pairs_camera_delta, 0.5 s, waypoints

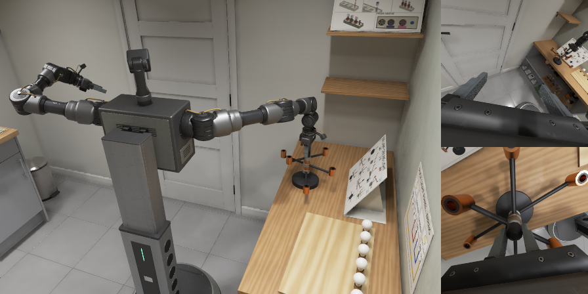R 471 36 1883, 6 86 50, -51 45 -73, 30. L -674 -327 1976, 79 27 55, 48 30 -83, 110. Base. Camera 1186, -5 -86 -50

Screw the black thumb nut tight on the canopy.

R: position x=+0 y=+0 z=+0 rotation rx=+3.8 ry=+56.9 rz=+33.3 grip=-8 | L: position x=+0 y=+0 z=+0 | base forward=+0 left=+0 turn_left=+0.0
